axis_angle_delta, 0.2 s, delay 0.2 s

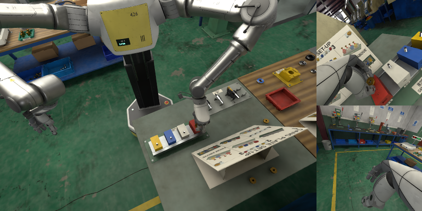R 541 -401 337, 35 -12 -93, -49 -87 -7, 51, tips 13 17 134, 26 84 135, 7 84 136, -11 43 71. L 555 255 106, -1 1 -100, -100 -4 0, 21, tips 15 -31 134, 26 -68 135, 6 -69 135, -11 -46 60. Base. Camera 886 43 880, -55 3 -84, 18 98 -9

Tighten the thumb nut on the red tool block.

right position: 0.0 0.0 0.0; gripper: 5.0; thumb: 0.0 0.0 0.0; index: 0.0 0.1 0.0; middle: 0.0 0.0 0.0; ring: 0.0 0.0 -0.1
left position: 0.0 0.1 0.0; rotation: -0.08 -0.08 -0.99 3.5; gripper: 2.4; thumb: 0.0 0.1 0.0; index: 0.0 -0.1 0.0; middle: 0.0 -0.1 0.0; ring: 0.0 0.0 0.0
base: 0.0 0.0 0.0
